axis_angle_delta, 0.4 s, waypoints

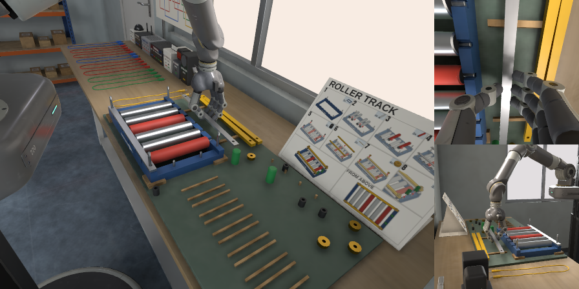R 542 450 883, 3 2 -100, 95 30 4, 14, tips 0 -20 175, 30 18 178, 0 18 178, -30 18 178. Base. Camera 341 -391 1363, 24 78 -58, 97 -24 8

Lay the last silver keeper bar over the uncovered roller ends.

position: -6.4 -2.2 8.3; rotation: 0.13 -0.80 0.59 2.7; gripper: 0.0; thumb: 0.0 2.2 -0.9; index: 0.0 -1.2 -0.4; middle: 0.0 -1.1 -0.5; ring: 0.0 -1.3 -0.5
base: 0.0 0.0 0.0
